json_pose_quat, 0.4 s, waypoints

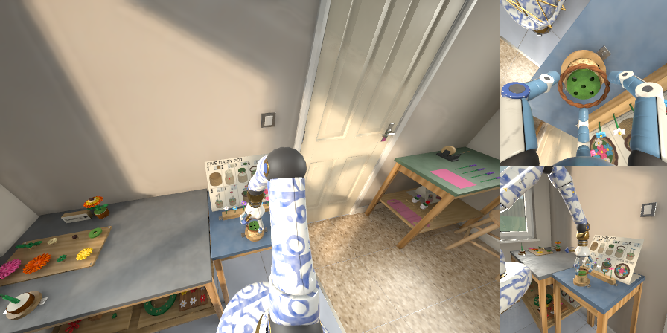R 482 -105 81, 0 0 -100, 100 9 0, 80, tips 0 -49 147, 43 25 146, -40 23 147. Base. Camera 20 117 811, 74 -32 -59, -39 -92 0
{"arm": {"position": [0.482, -0.105, 0.081], "rotation": [0.000, -0.673, -0.740, 0.001], "gripper": 0.080, "thumb": [0.000, -0.049, 0.147], "index": [0.043, 0.025, 0.146], "middle": [-0.040, 0.023, 0.147]}, "base": [0.000, 0.000, 0.000]}

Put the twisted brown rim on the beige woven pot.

{"arm": {"position": [0.481, -0.105, 0.072], "gripper": 0.065, "thumb": [0.000, -0.040, 0.146], "index": [0.031, 0.019, 0.145], "middle": [-0.028, 0.016, 0.145]}}
